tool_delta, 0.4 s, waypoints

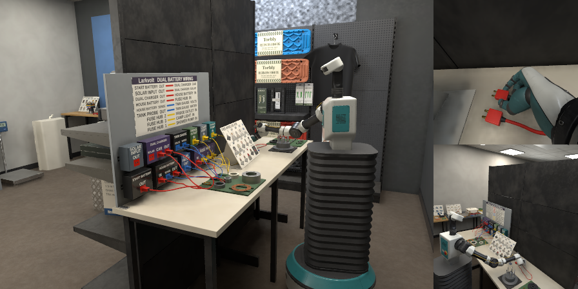R 200 586 2511, -44 73 -52, -76 0 65, 10, tips 14 28 124, 15 62 125, 6 44 70, -10 40 62, -21 40 55. Base. Camera 1453, 0 21 98, 100 2 0

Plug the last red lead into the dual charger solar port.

R516500482500500500490t504529489i505473488m500500496r500500496l500500497
